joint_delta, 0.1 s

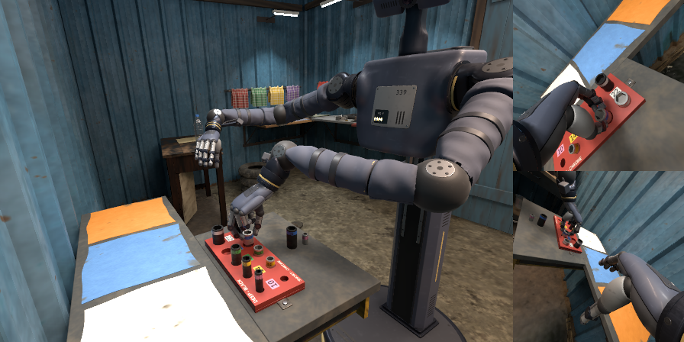R joints 24 70 -19 84 121 -64 -65, 527 -407 952, 20 28 -94, 53 77 34, 96, tips 15 -12 123, 21 106 124, 4 106 125, -13 107 122, -28 104 102. L joints 61 10 -76 86 30 -75 59, 576 -63 852, 0 0 -100, -97 25 0, 20, tips 14 -28 124, 24 -62 126, 6 -64 125, -10 -42 56, -22 -42 51. Torso joints 681. Base. Camera 850 501 1207, -46 -84 -29, -87 50 -5

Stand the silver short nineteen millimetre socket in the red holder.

Rt500500500i500500500r500500500l500500500 L498500499497498503500485t502482494i498510497m500508497r500501501l500500500 B500500500
